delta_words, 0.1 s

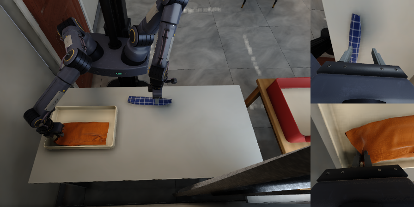R -514 942 322, 3 100 0, 100 -3 1, 10. L 18 865 519, 0 100 0, 3 0 -100, 60. Base. Camera 986, 1 88 48, 100 -1 0

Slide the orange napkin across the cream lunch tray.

R right 30 up 27 away 2 tipleft 4 close 5 L right 1 tipaway 0 B500500500
